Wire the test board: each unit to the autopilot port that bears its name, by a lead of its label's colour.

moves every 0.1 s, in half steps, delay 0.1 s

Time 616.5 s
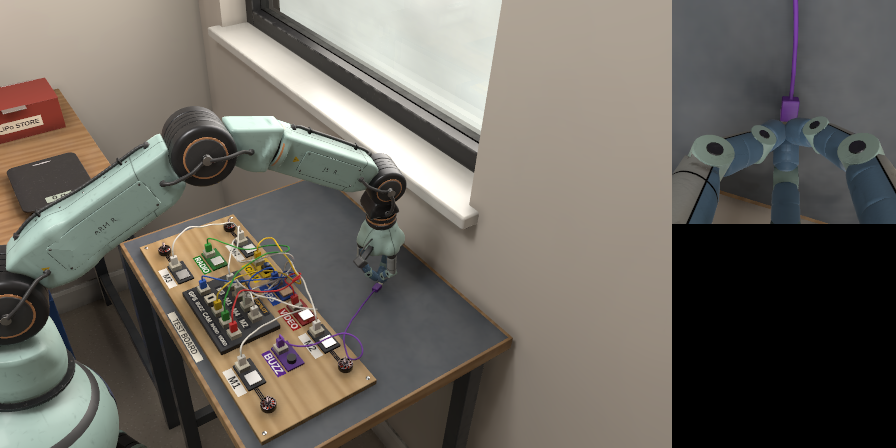C538 R522722497504600507449496586000t500493648i508504647m495505648e445626464

Rt500505497m505496496
hold
hold
Rt500504497m504496497
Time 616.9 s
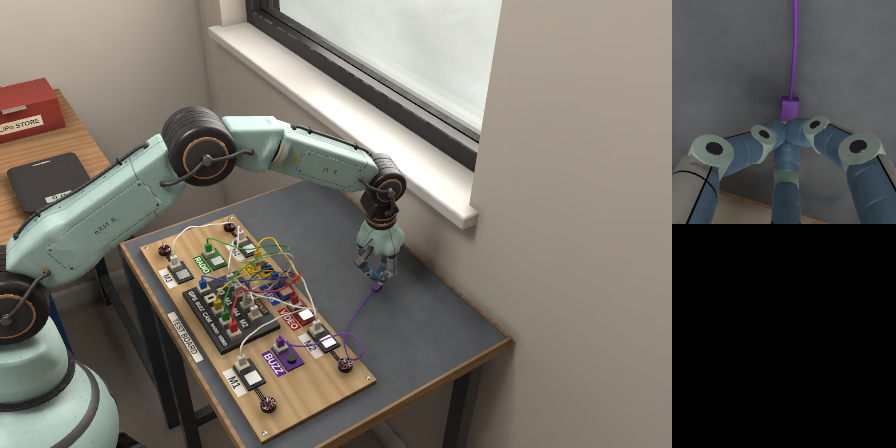C538 R522722497504600507449496586000t500493648i508504647m496505647e445626464

R500502500500504500500t500499498i499500498m499499498
R497504499500506500500t500491499i505503499m492503499
R497506497501508502500t500488500i508505500m489506500
R497506497500508500500t500490500
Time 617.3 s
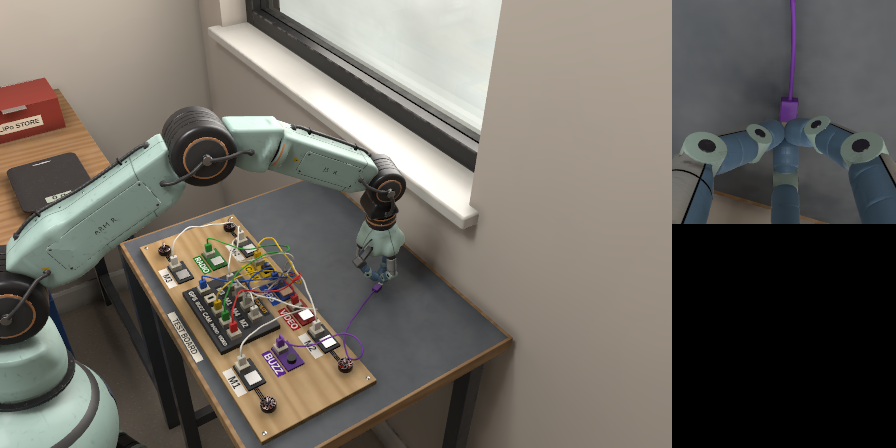C538 R522723497504600507451496587003t500490646i509505646m493505646e445625464

R497506499500508500500t500495500m494503501
R497504499500506500500t500499500
R497502499500504500500
Rt500501500m500499500
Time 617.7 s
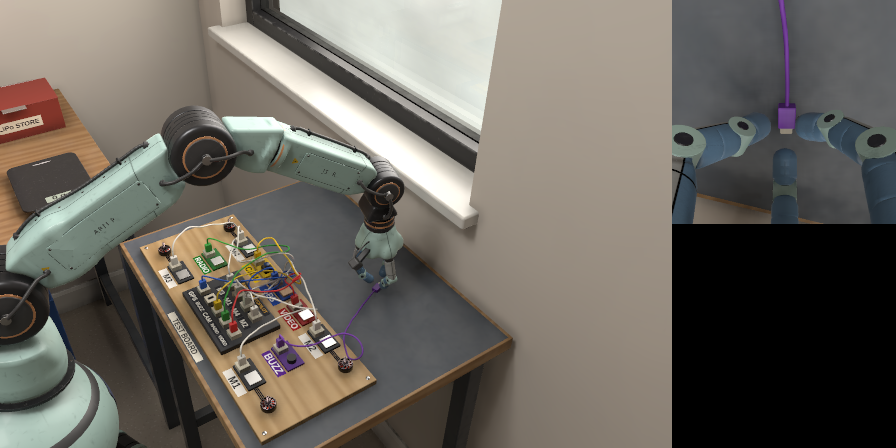C538 R521724496504600507456496590021t500481646i516509647m484510647e445625464

R500500500
hold
hold
R496512495505500496500
R493522492510500492500
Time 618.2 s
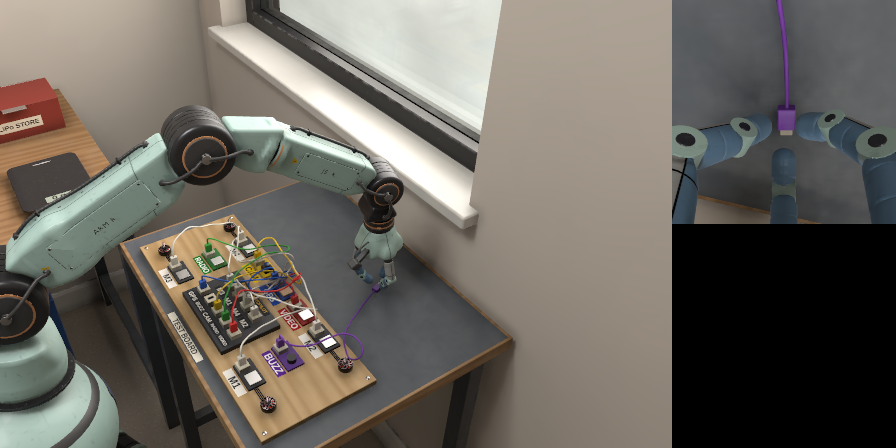C538 R521724496505600507456496590021t500482646i516509647m484509647e445625464

R495522493509500495500
R499518498
R503512501
R504506505
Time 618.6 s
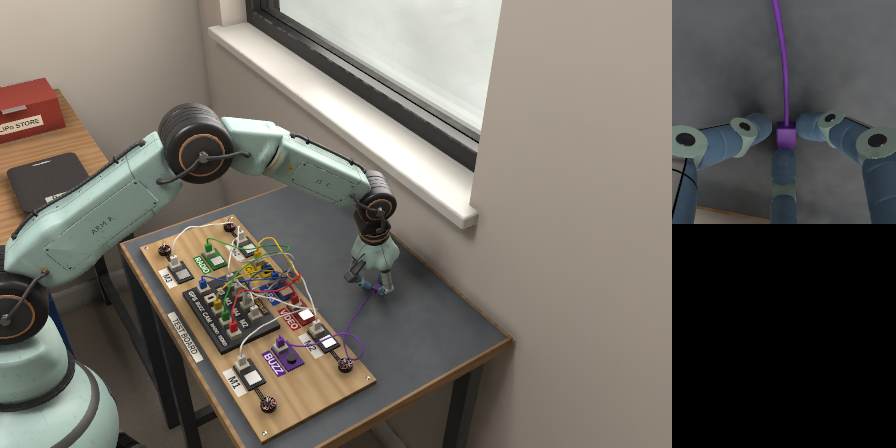C538 R521729495508599512456493590021t500482646i516509647m484509647e444624463

R502504506
R501504504
R500506500m499501500
R499508496
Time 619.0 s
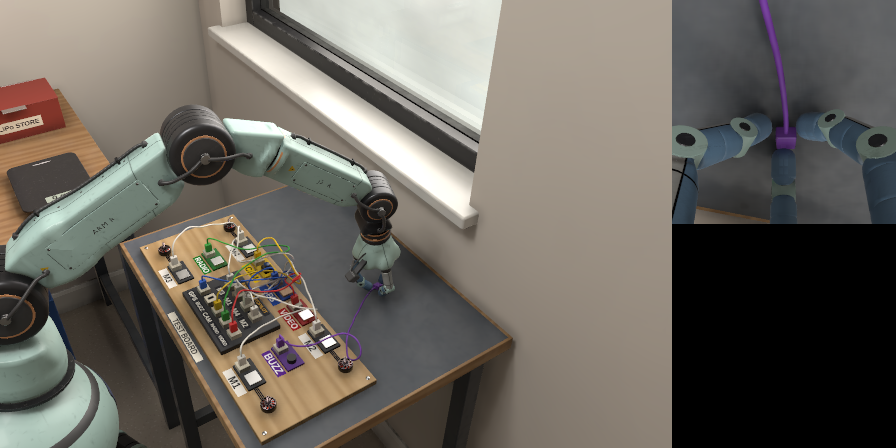C538 R521729496508599512456493590021t500482646i516509647m484509647e445625463

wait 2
Rt500498501
Rm501500500
Rt500503501i497497500m500501500
R500506500
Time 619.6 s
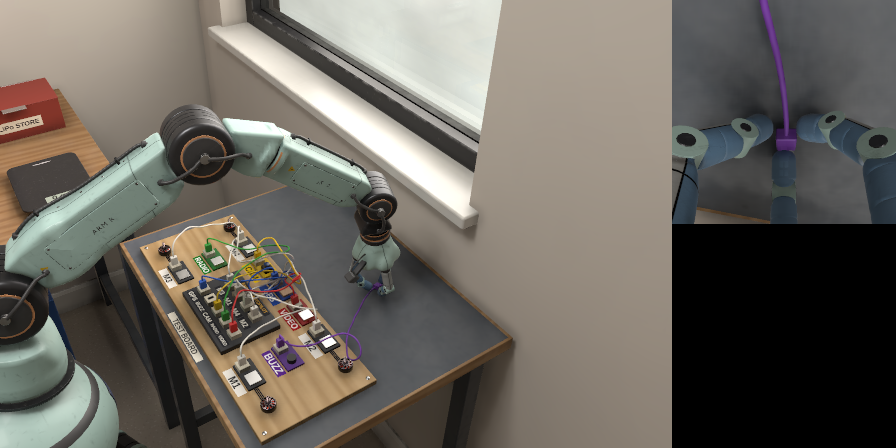C538 R521729496508599512456493590021t500483646i515510646m483510646e445624463

R499506503t500504500i496497500
Rt500501500i499499500m501499500
R499506503t500504498i495497497m506496497
Rt500508496i490494494m511493495
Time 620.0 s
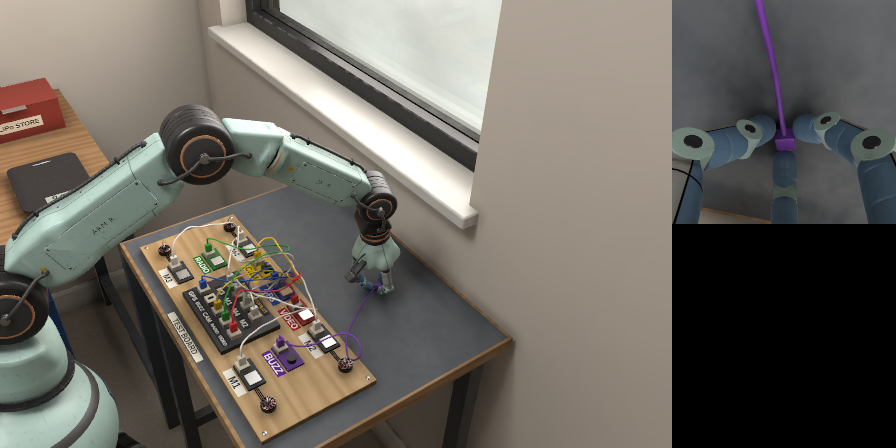C538 R521729496508599512456493590017t500485647i513508647m484510646e445624463

Rt500511494i487492492m513492493
R500498500
R500490500t500510495m509495496
R500480500
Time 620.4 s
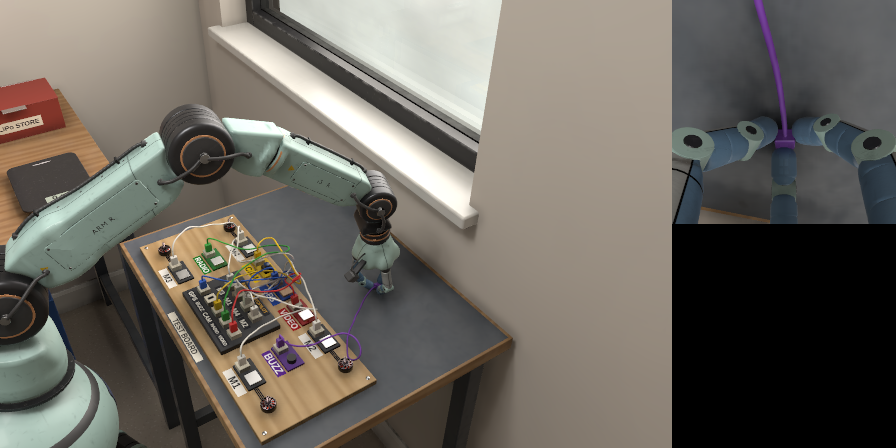C538 R521729496508599512456493590013t500486646i512508646m487507644e445624463

R500474500i489491493
R500476500
R500480500
R500488500
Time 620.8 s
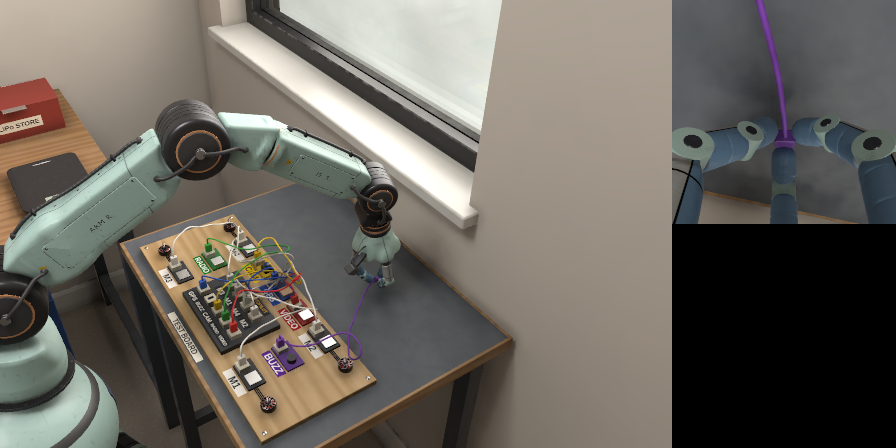C538 R521724496508599512456493590013t500486646i512508646m487507645e443622463

Ri490489493m509496496
hold
hold
R496486501
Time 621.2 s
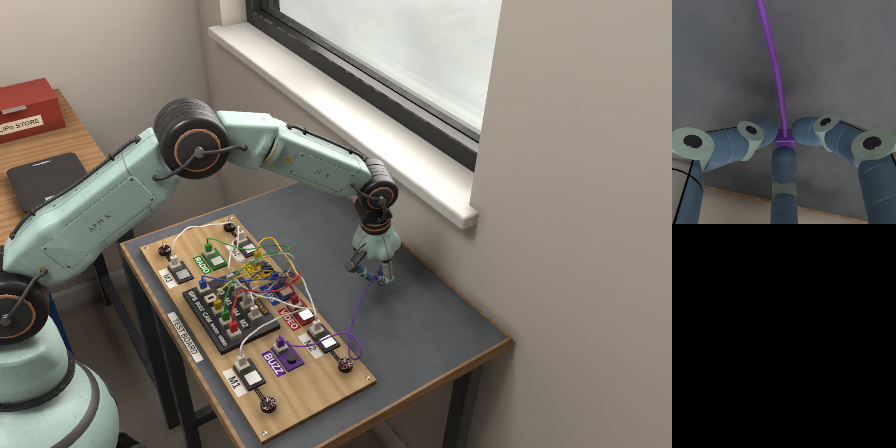C538 R521723496508599512456493590013t500486646i512508646m487507645e443621463

R492468501500498500500
R482444503496488501500
R468424501493478505500
R454416498493470505500
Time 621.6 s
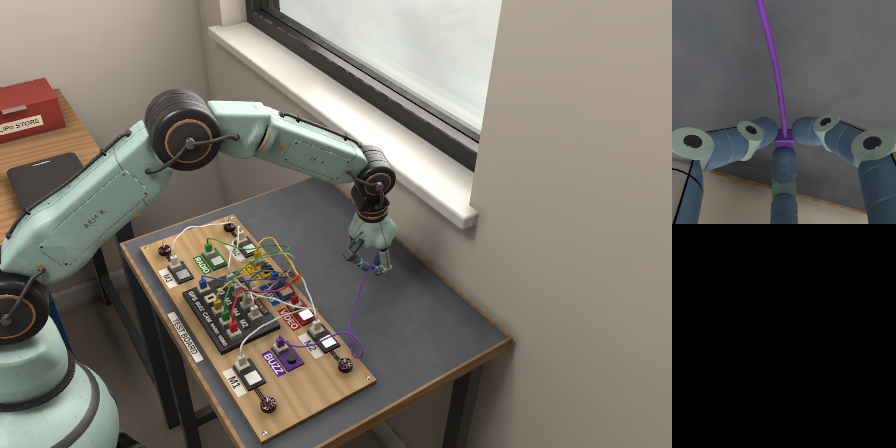C538 R518713496506599511451494587013t500486646i512508646m487507645e440617462

R443420496493468505500i490488493m508497496
R431428492491468504500
R419438490491468504500
R412452486491466504500
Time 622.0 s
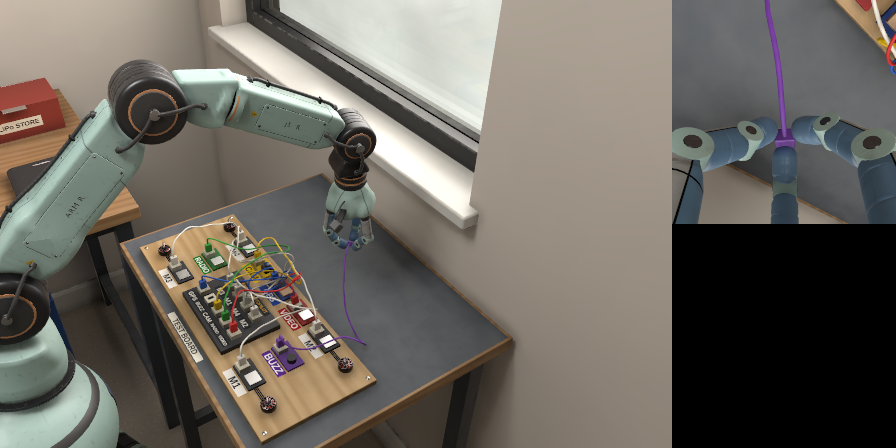C538 R504697495502600506432497573013t500486646i513507646m488508645e430605461

R408462481491466504500
R404472483493468503500
R400482480496468501500
R400490480496468501500
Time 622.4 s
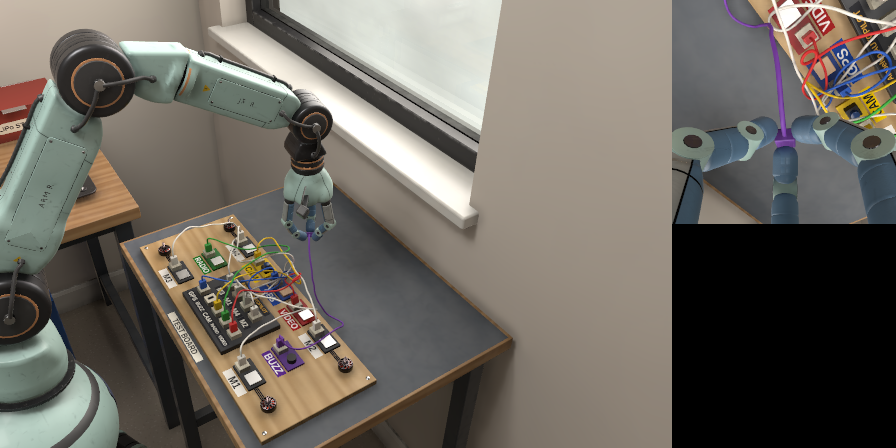C538 R483689490501600500416500554013t500486646i513507646m488508645e414592457

R402496479494468500500
R400504480492466501500
R399510480489466500500i489488492m506496496
R399516482489468498500
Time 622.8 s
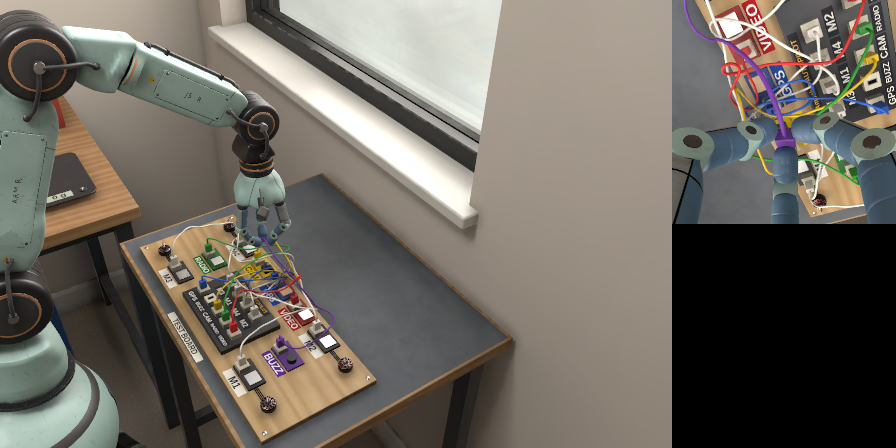C538 R458689485502600495404504527013t500486646i513507646m488508645e393582449

R402524483489468498500
R407536486488468496500
R413548490490468495500
R430554494492474496500
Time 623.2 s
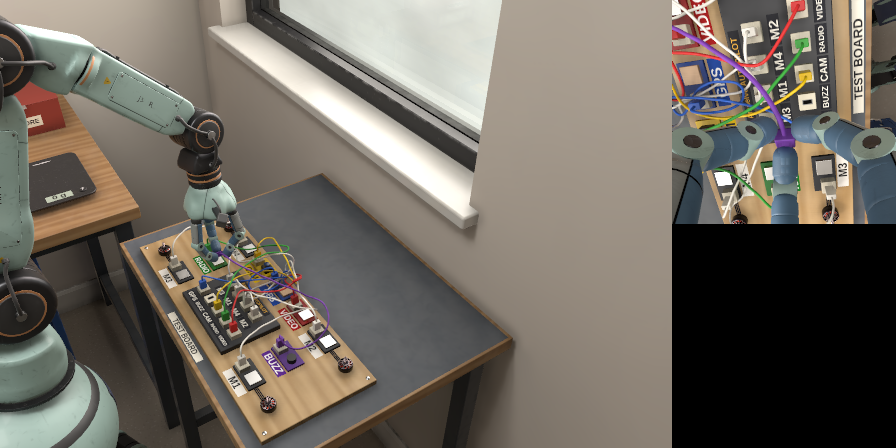C538 R440696482508599488401508506013t500486646i513507646m488508645e385579445

R448556498496482500500t501510495m505496497
R470546501498492501500
R486528503
R494514500500500500500
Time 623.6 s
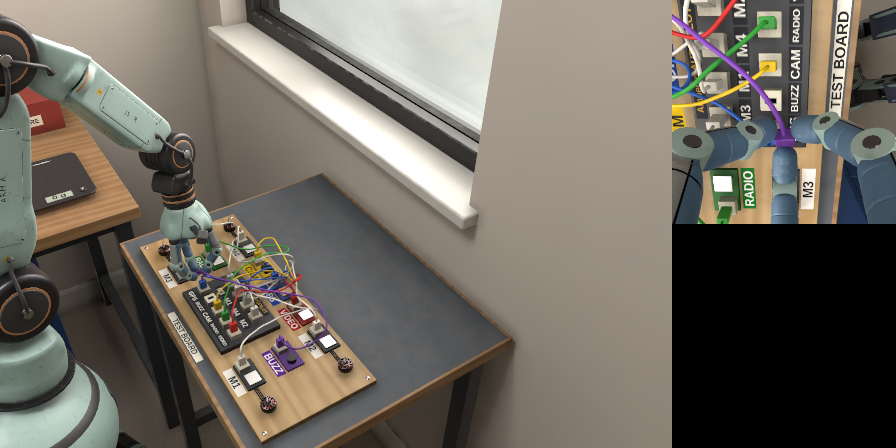C538 R430707481510598486401510494013t500486646i513507646m488508645e386580447

R498504501
hold
hold
R509502495t501510495m504496498
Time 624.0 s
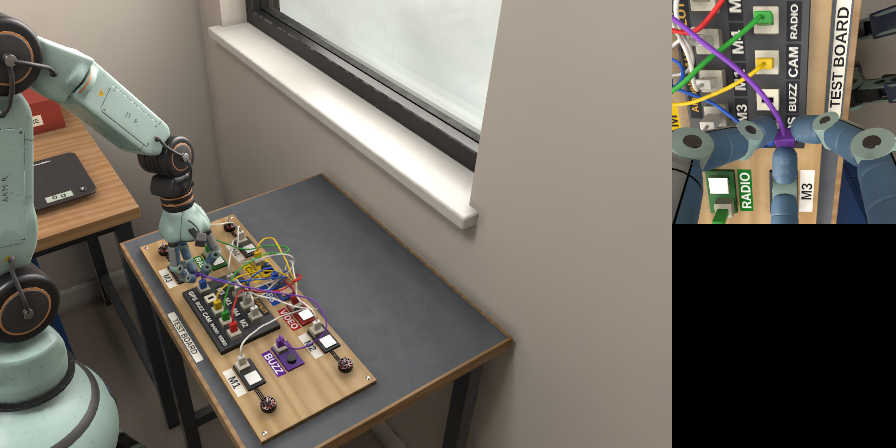C538 R430707481510598486401510494013t500486646i513507646m488508645e386580447

R517508489t501509496i490489493m503497499
R525516486t501509496m502497499
R527522488t501509496i491490493m502498499
R524532489t501509496
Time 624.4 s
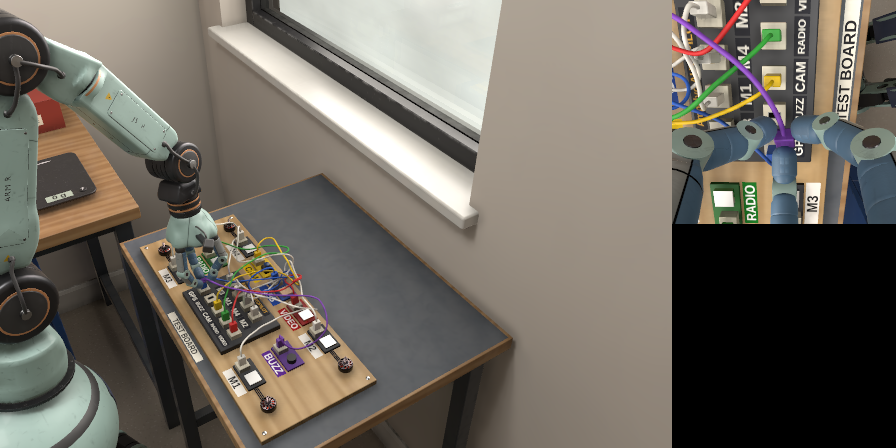C538 R434710479510599486401510494013t500486646i513507646m487508645e388581449

R518536491t501509496i491490494
R511532494
R503524497i490495495m508495496
R499518498
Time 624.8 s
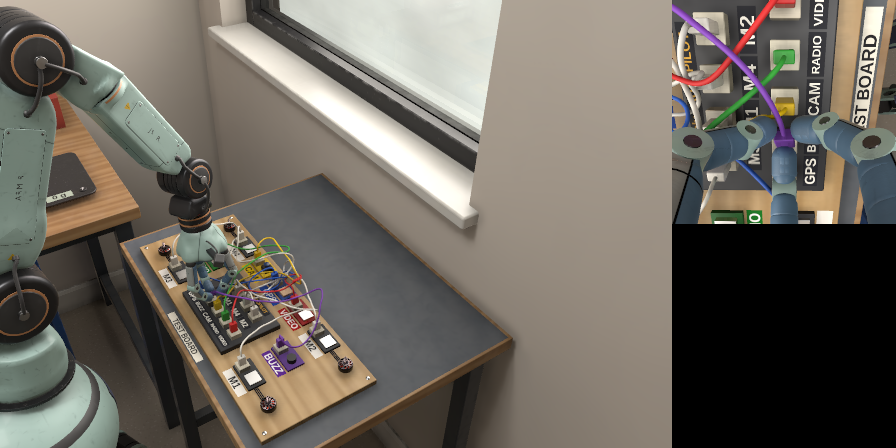C538 R438717478510599486401510494013t500486646i513507646m487508645e394583454

R499514498
R500508500
hold
hold
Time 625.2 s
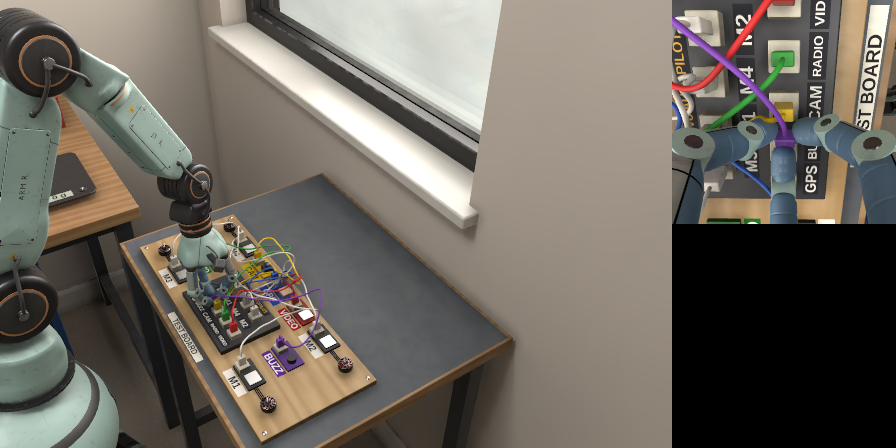C538 R437719477510599486401510494012t500486646i512509646m488507645e395584455

R499502503t500507497m507497496
R496502508i492494496m505497497
R495502508t500506497i493494496m505498497
R495502508t500506498i494495497m504498498
R496500506501500504500t500505498
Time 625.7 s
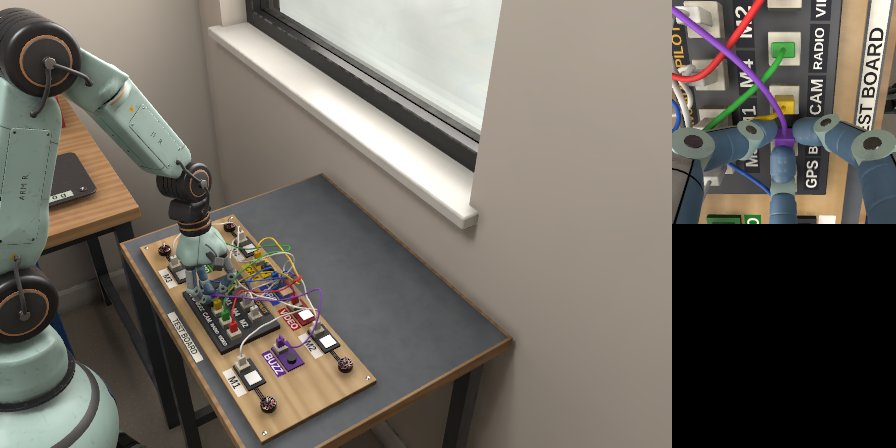C538 R437719479510599486401510494012t500486646i512508646m488506645e395584456

R496498508505498509500m503499499
R496496508506496511500
R496496508506498511500
R496498508508498510500
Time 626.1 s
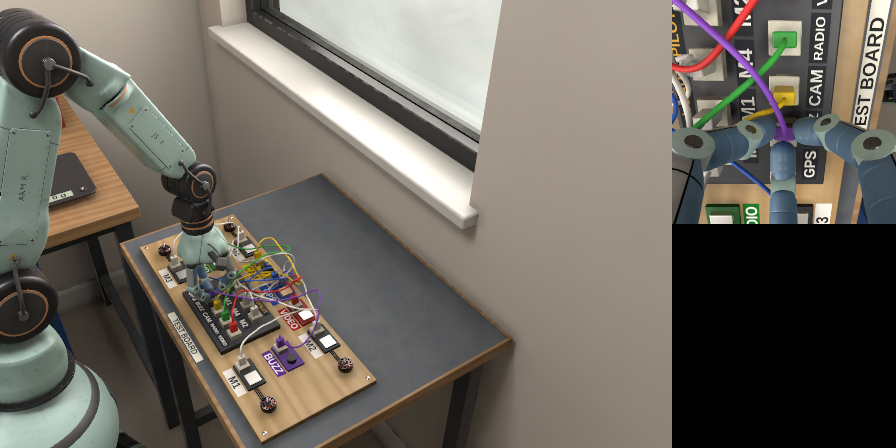C538 R436718480503599491400503493010t500486646i512509646m492504643e396584455

R496498508508498510500m499501500
R496498508508498510500
R496498508506498511500
R500500504505498507500i495495498
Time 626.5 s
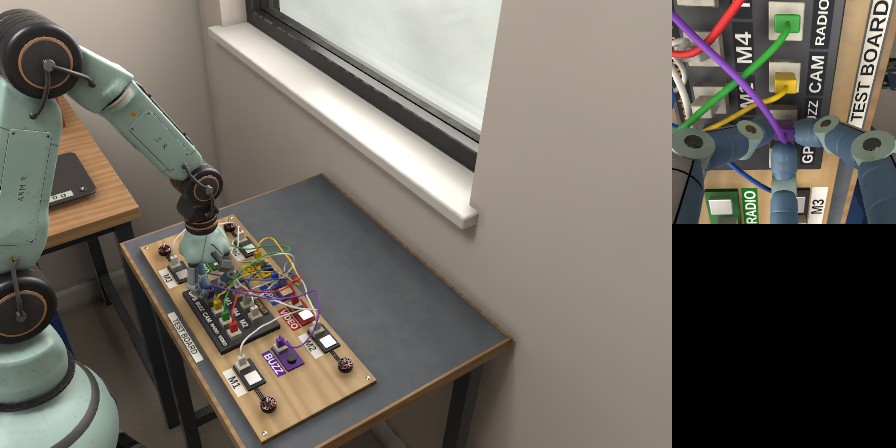C538 R435718481497600496400497492009t500486646i511509646m492505643e396584454

hold
hold
R499500503500496500500
R499502503500490500500
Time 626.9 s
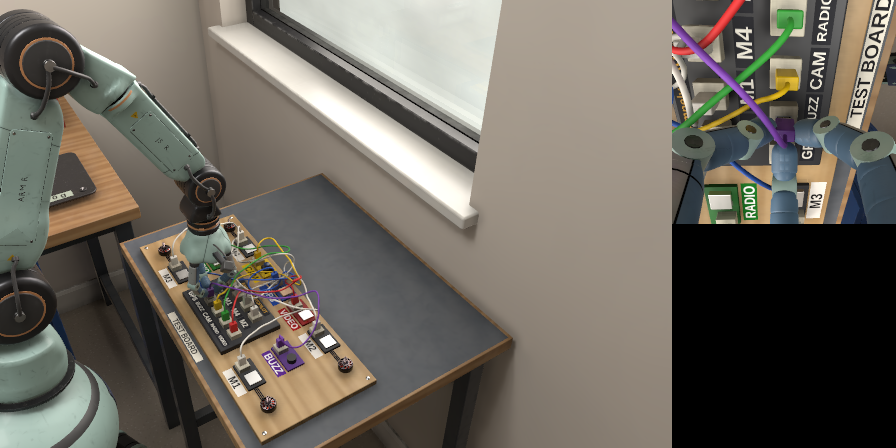C538 R435718482495600497401495491009t500486646i511509646m492505643e397584454

R501504502
R500504500
R500504500
R498506501
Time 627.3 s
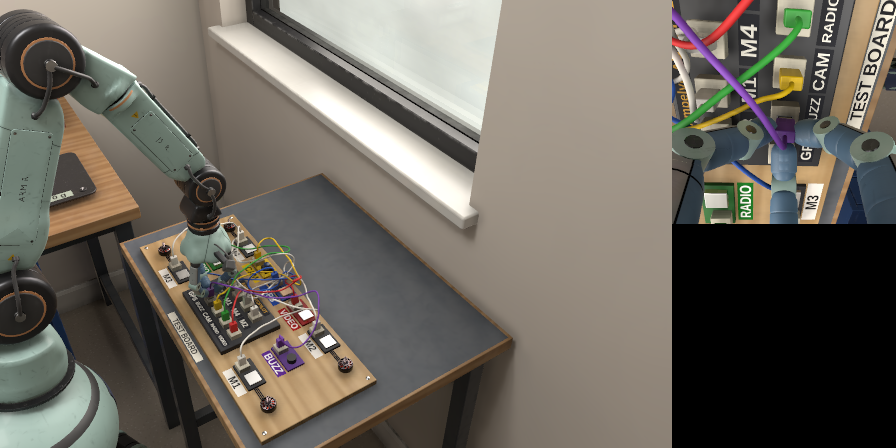C538 R435718482495600497401495487009t500486646i510509646m492505643e397584455

hold
hold
hold
R500502500t500507497i494493496m501500500
R501502502
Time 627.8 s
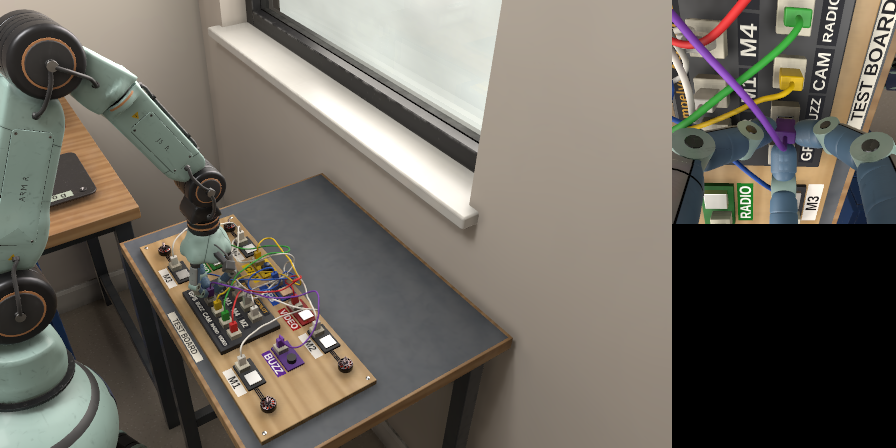C538 R435718482495600497401495487009t500486646i510510646m492505643e397585455

R499502503503500497500i493492495m501499499
R496502501505500492500t500507497
R496502500507500489500
R496502500507500489500
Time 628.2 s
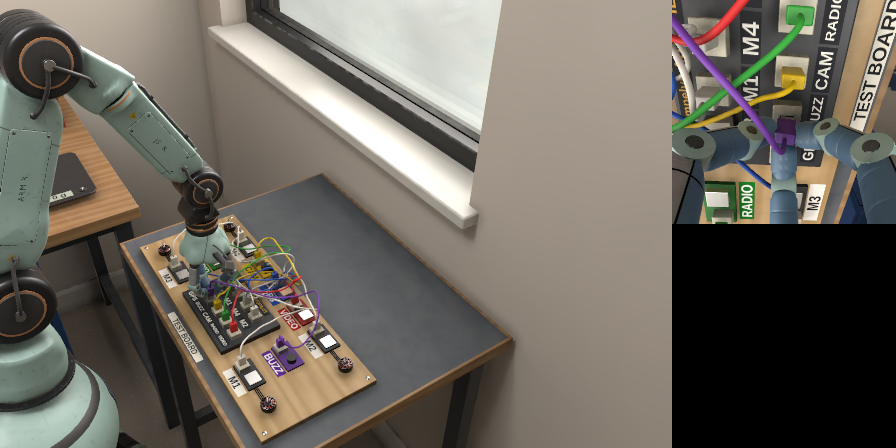C538 R435718482498600499401498487007t500487646i509510645m493503642e396584454

hold
hold
hold
R497504499501490497500t500511495i490489493m504498498
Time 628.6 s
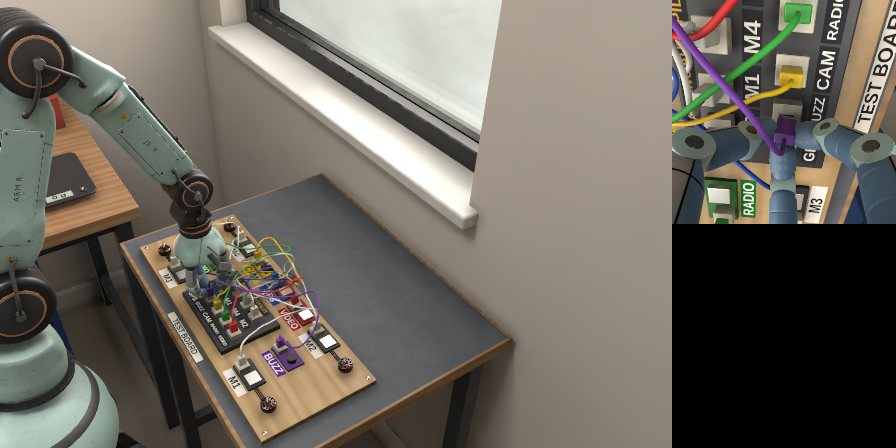C538 R435718482503600502401503486007t500486646i509510645m493503642e394583453

R497504497502480495500t500514494i486487491m508496496
R499506496503480497500t500514493
R500508496502484499500m507497496
R504510499495488510500t500514493i487487491
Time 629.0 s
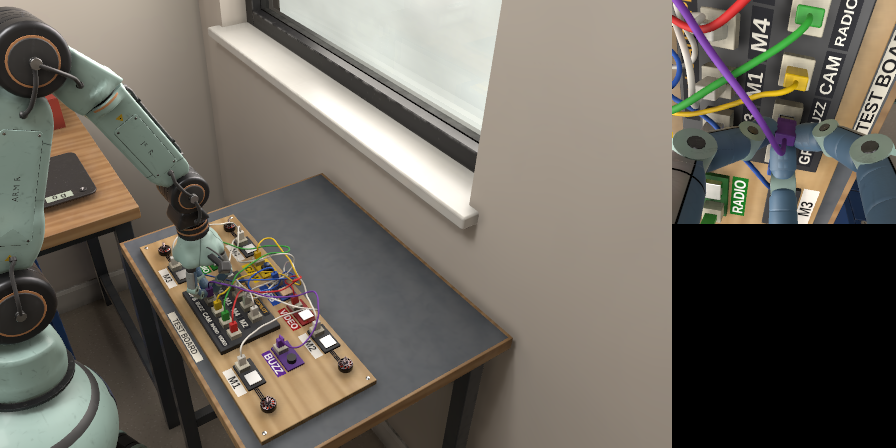C538 R434719482505600504403506476005t500487646i508510645m495502642e394583452

R504510500490492519500
R503512501490494514500
R500512500497496503500
R495512498505496492500
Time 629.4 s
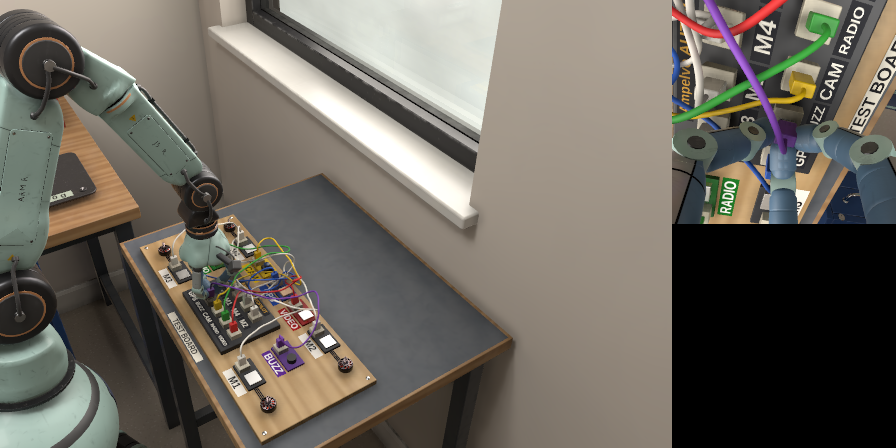C538 R435719482497600499405497469005t500488646i507511645m495502641e397584455

R492512495513496482500
R492512495515496477500
R493512494515498477500
R495512498510498486500
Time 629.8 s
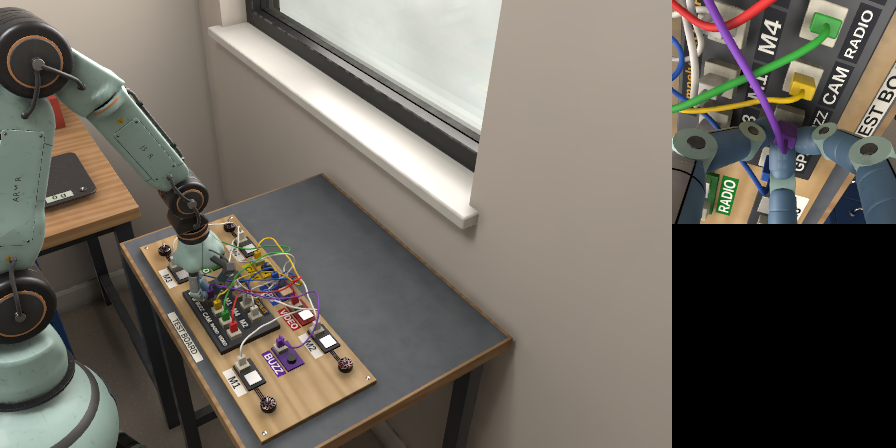C538 R435720481508599507406510466004t500487646i505511644m495501640e394583452

R498512501501500497500
R501512502493500511500
R503512503488500519500
R503512503488500519500
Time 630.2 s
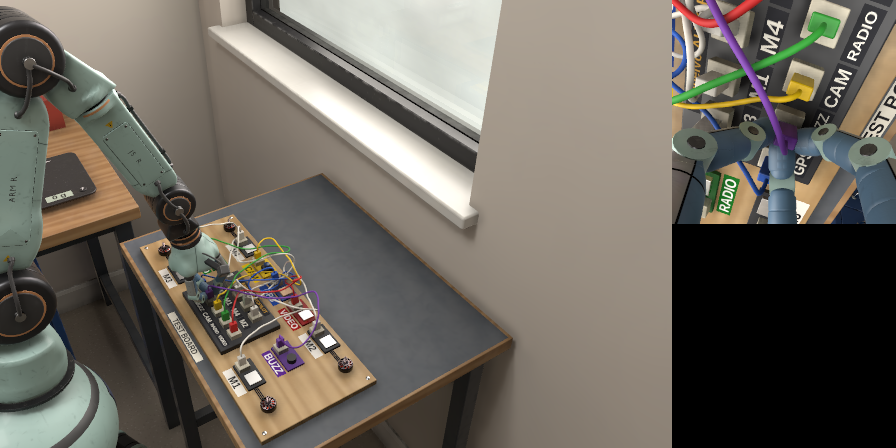C538 R434720481511599509407514466004t500487646i505511644m495501640e393582451

R502512499493500511500
R497512499503500497500
R495514498510500486500
R497512497505500492500
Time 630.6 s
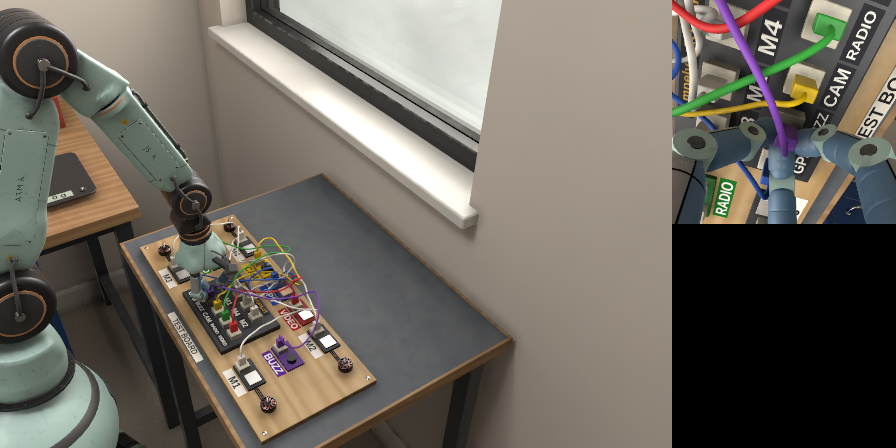C538 R435721482505600505406507466003t500488646i504511644m495501640e395583453

R499512498498500501500
R500512500
hold
hold
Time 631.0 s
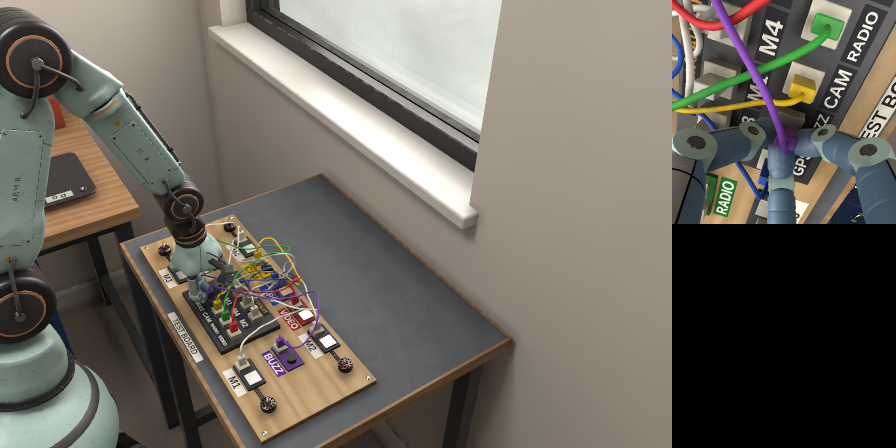C538 R435721481509599507407511465003t500487646i504511643m495500640e394583452

R500510500496502506500
R500510500492502512500
R501508502492510512500
R501508502492516512500
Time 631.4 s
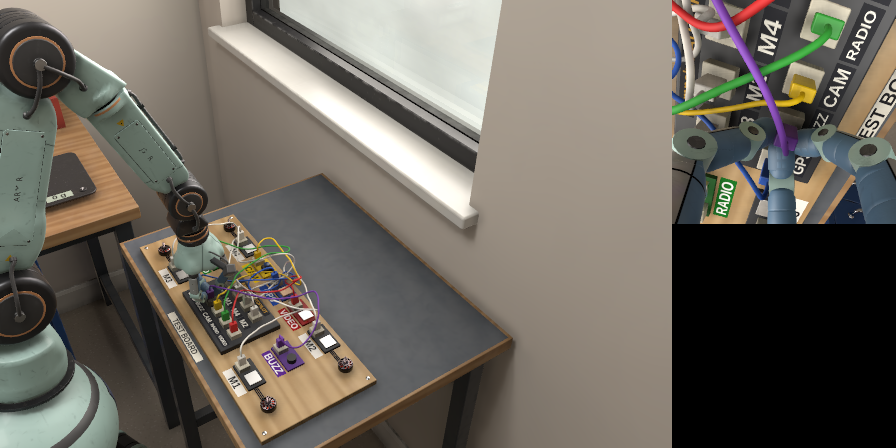C538 R435721482505600505406506466003t500487646i504511644m495501640e395583453

R500508500494512507500
hold
hold
Ri489487492
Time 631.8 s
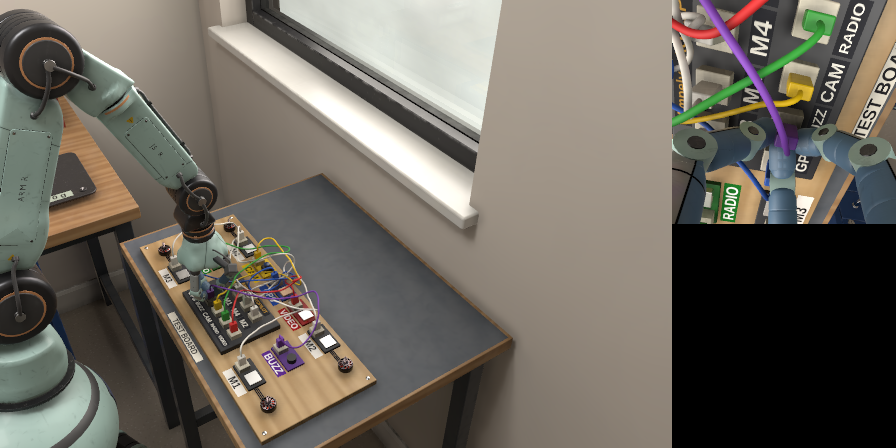C538 R435721482501600501404501473003t500488646i505511644m496501640e397584454

R499506498t500509496i494490495m502500500
R499504498t500500499i503495500m494505504
Rt500494500i510499502m489508505
R499504498t500493501i511499503m487509506
R498502501t500494501i511498502m486510506
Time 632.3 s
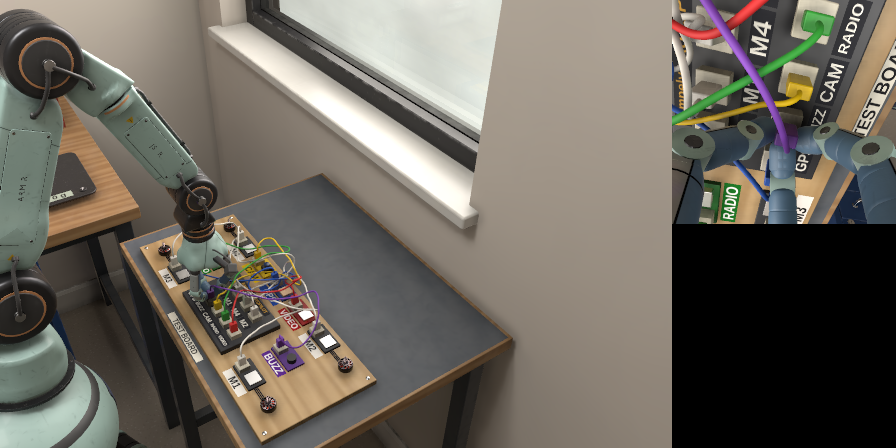C538 R435720482500600501404501473007t500485646i508511645m494502642e397584454

R498498501t500498501i506499501m486509506
R498494501i502499500m487509505
R498488501498504501500t500501500i499500500m488508504
R500482500498508501500m490506503
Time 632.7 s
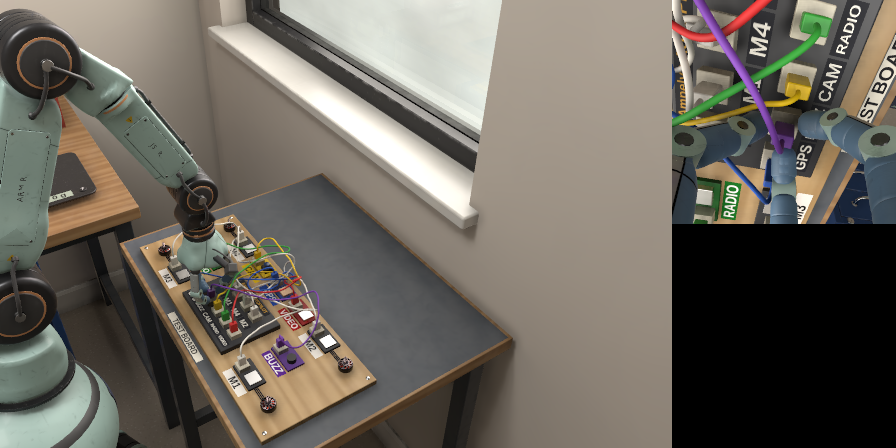C538 R435719481500600501404500473022t500480647i518509647m485509646e396584454

R502480499500518500500
R504480499500526500500m496502501
R506484498498526501500m499500500
R505490496498520501500m505496499
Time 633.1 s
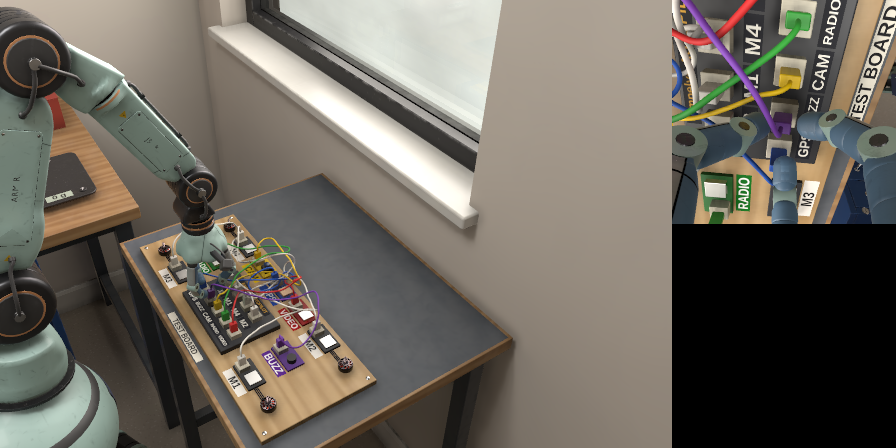C538 R435715481500600501401500485028t500481647i517509647m476515649e393582451

Rm507495498
hold
hold
R504500500t500506500i495497500m506496499
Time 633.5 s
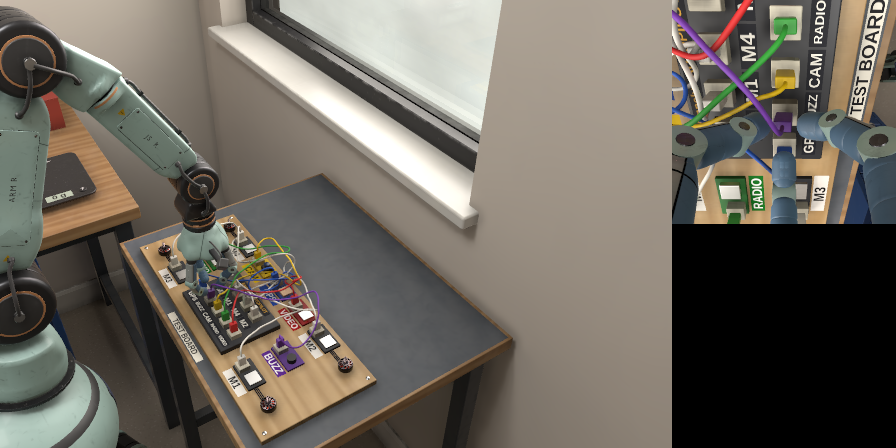C538 R436714481499600500400499494023t500481647i517509647m482510647e393582451

R506502500
R504502499t500506500i495497500m505497500
R502502499t500506500i495497500m505498500
Rt500506500i495497500m505498500
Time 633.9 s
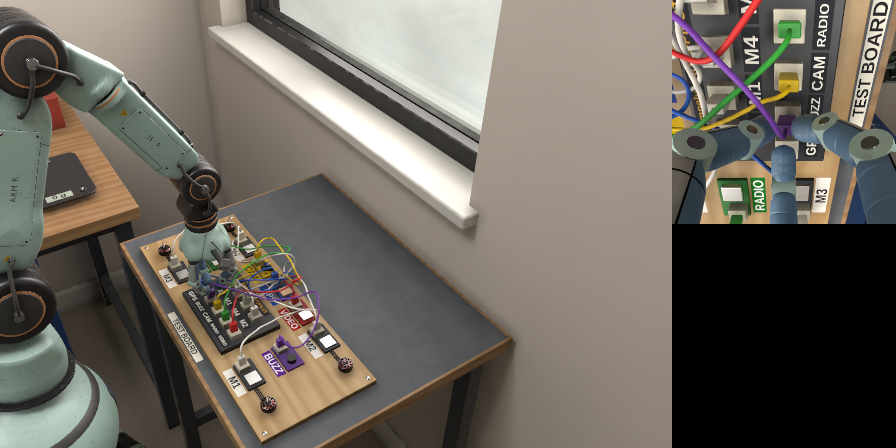C538 R437714481499600500400499494012t500487647i512507647m487507647e393582451

R500502500t500506500i495497500m505497500
R498502501t500506500i495497500m505497500
R498504501t500506499i494497499m505497499
R496504501i498499499m506496499
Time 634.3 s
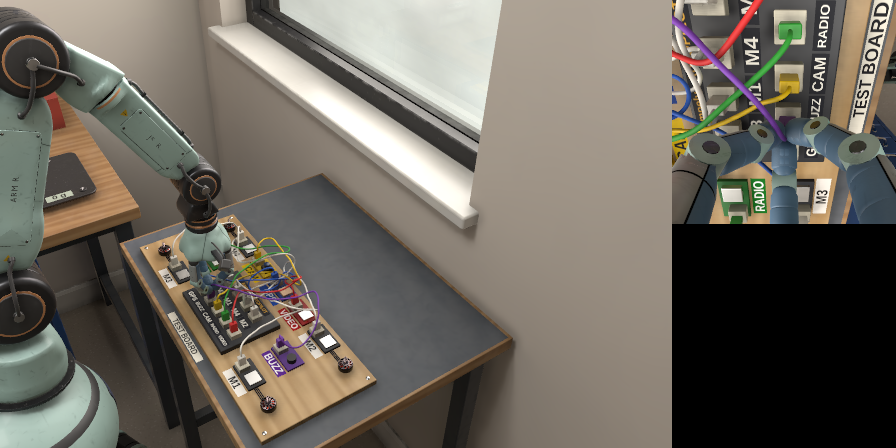C538 R437714481499600500400499494001t500492648i508505648m492505647e394582451

R496506501t500502498m506496499
R496508501t500504498i496497498m503498499
Rt500508496i491496495m505497496
Rt500511495i486494493m509495494
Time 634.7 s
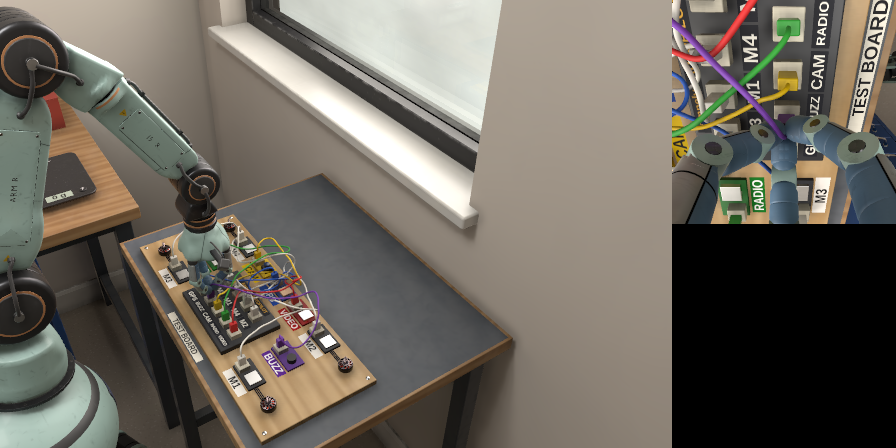C538 R436714481500600500400500494000t500492648i510504648m495503647e393582451

R498506501
hold
hold
Rt500512494i485493492m512494493
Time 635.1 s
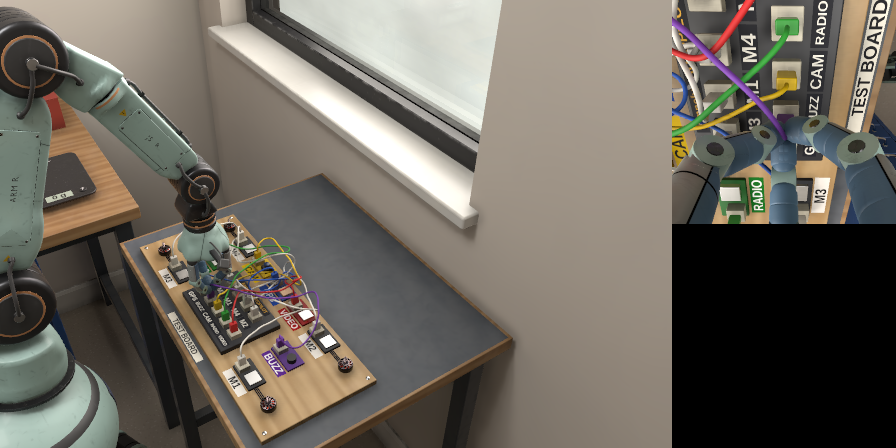C538 R436715481500600500400500494000t500494648i509504648m495503647e393582451

R498510501t500517491i479489487m518490488
R498514501t500519489i476487484m521488485
R499516503m521488484
R499516503
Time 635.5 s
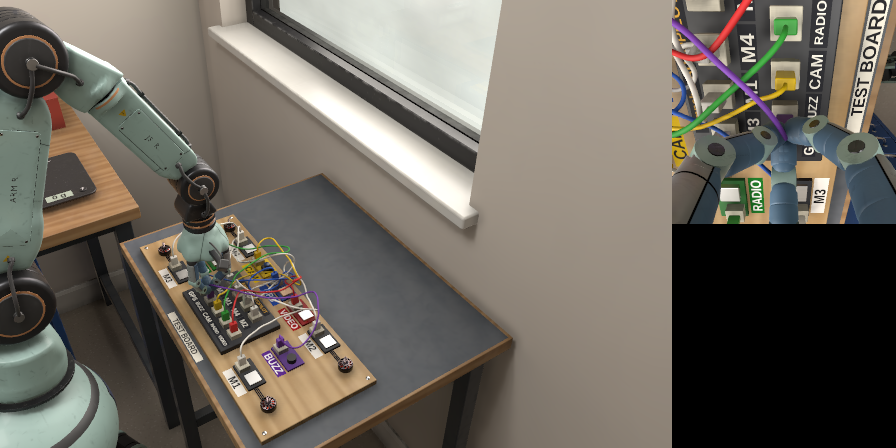C538 R436715481500600500400500494000t500494648i508504647m495503647e394582451

R499516503i476487484
R500514500
hold
R500514500
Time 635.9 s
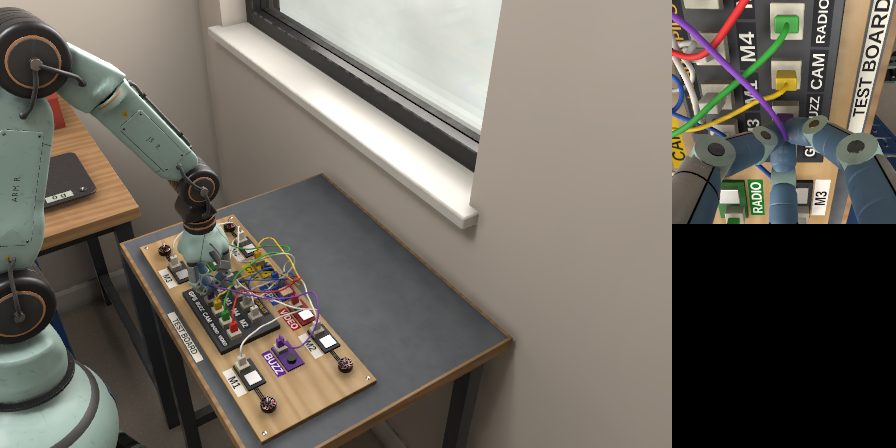C538 R436716481500600500400500494000t500494648i508503647m494503647e394583452

hold
hold
R501514502
hold
hold
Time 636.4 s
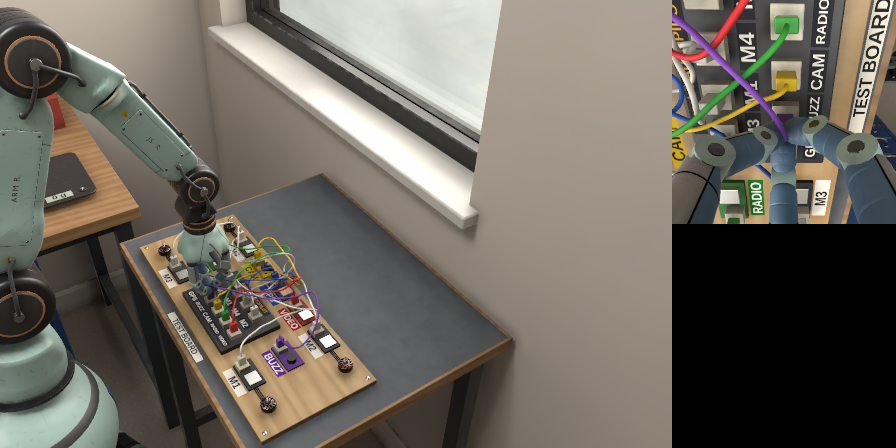C538 R436716481500600500400500494000t500495648i508503647m494503647e394583452

R499516503
R498516501
R499514498
hold
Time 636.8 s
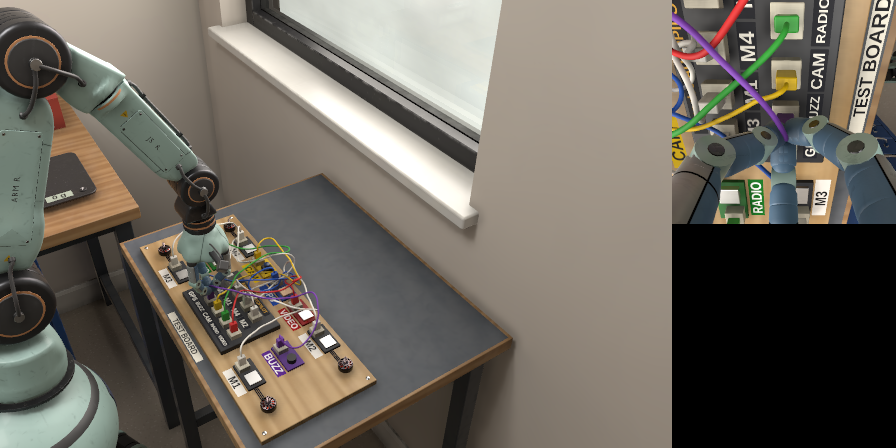C538 R436716481500600500400500494000t500495647i508503647m494503646e394583452

R501514497
hold
R500514500
hold
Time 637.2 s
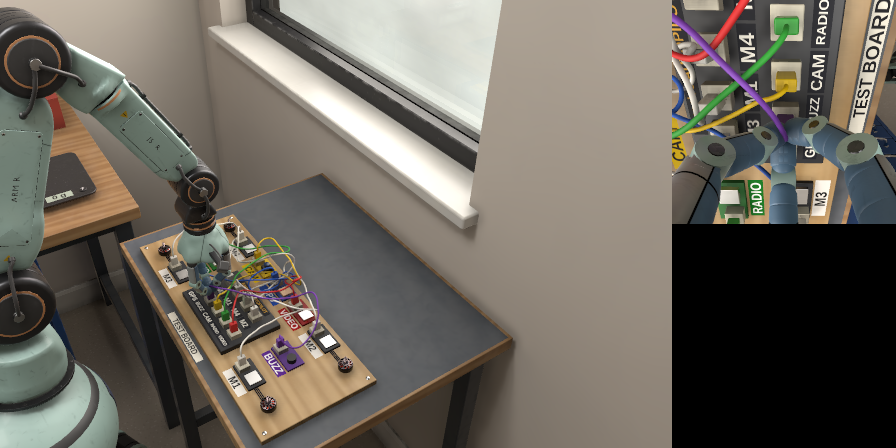C538 R436716481500600500400500494000t500495647i508504647m494503647e394583452

hold
R500510500t500516490i479489486m519490487
R500506500t500504495i490495493m508496494
R500504500t500491499i503503498m495503499
R500502500t500488499i508506499m490506500
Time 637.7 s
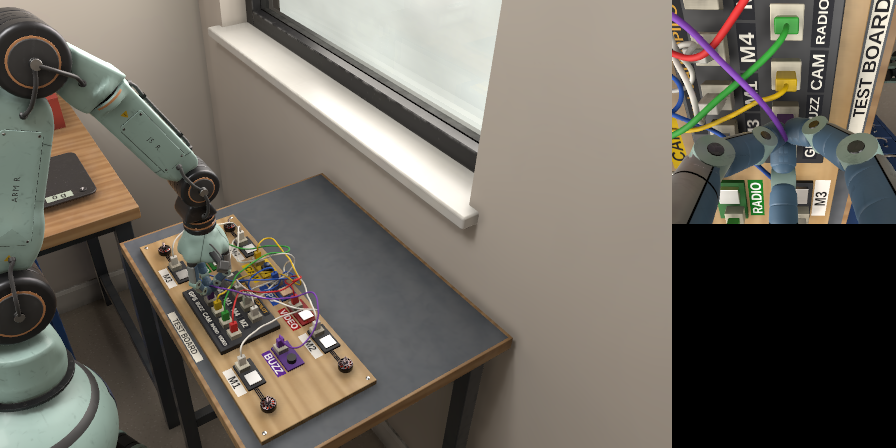C538 R436716481500600500400500494000t500493646i508503647m494503646e394583452

R500498500t500487500i509507500m489508501
R500494500t500492501m493505502
R500490500t500498501i503502501m497502501
R500488500i500500501
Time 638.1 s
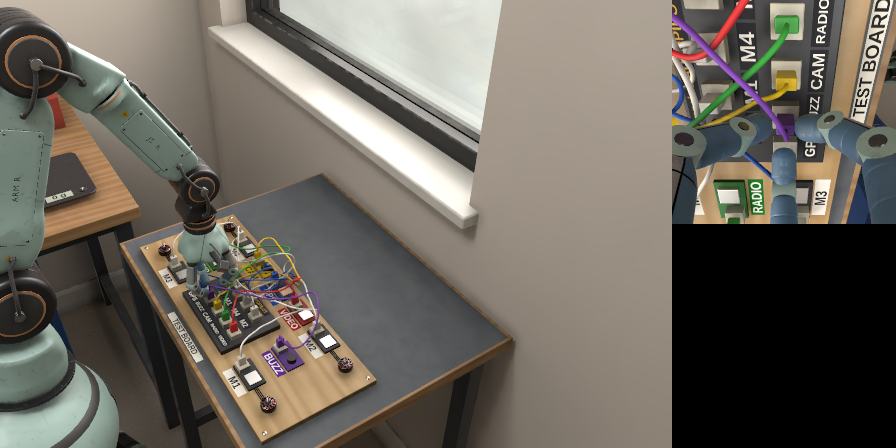C538 R436715481499600500400499494021t500481646i516509646m484509646e394583452

R499478503500504500500t500501500
R496470506500508500500
R493474509500518500500
R493482511500528500500
